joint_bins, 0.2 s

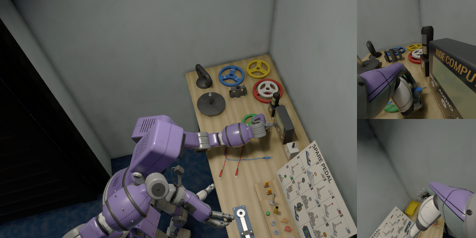R joints 36 145 39 116 119 -62 126, 383 -128 1464, 58 53 -62, 63 -77 -7, 96, tips 15 -12 123, 21 106 124, 4 106 125, -13 107 122. L joints 43 24 11 80 -24 -90 104, 496 545 889, 39 20 -90, 45 -89 0, 1, tips 18 -34 106, 19 -57 108, 6 -44 64, -10 -42 57. Torso joints 478. Base. Camera 484 -520 2575, -23 51 -83, 96 24 -13

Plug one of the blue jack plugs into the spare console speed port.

128 128 128 128 128 128 128 255 128 128 128 128 128 128 128 128 128 128 128 128 129 129 129 126 129 128 127 0 128 128 128 128 128 128 128 128 128 128 128 128 128 128 128 128
